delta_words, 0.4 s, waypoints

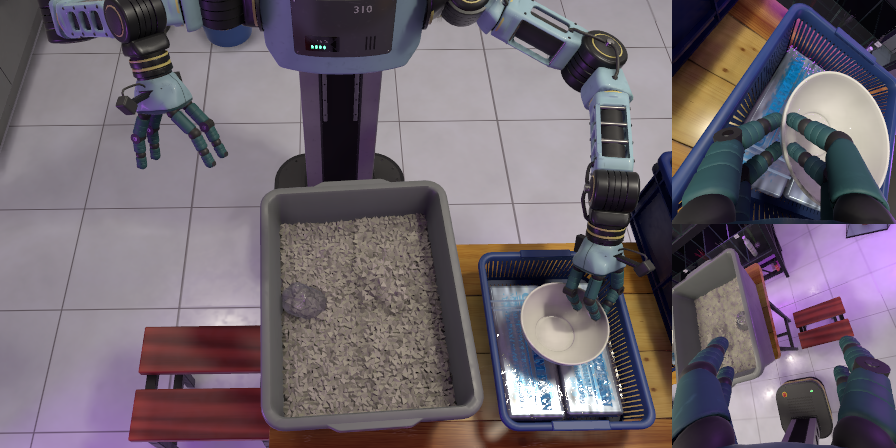R -253 791 580, 18 83 -53, -92 33 21, 112, tips 19 -66 131, 19 66 131, -19 66 131, -19 -66 131. L 451 1004 404, 0 80 -60, -85 -31 -42, 1, tips 19 9 131, 19 -8 130, -19 -7 130, -19 11 130. Camera 1921, 0 87 50, 100 0 0

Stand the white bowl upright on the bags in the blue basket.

R right 0 close 1i500500500m500500500r500501500 L down 2 away 1 tipaway 0 open 10t500504499i500495500m500494500r500501500
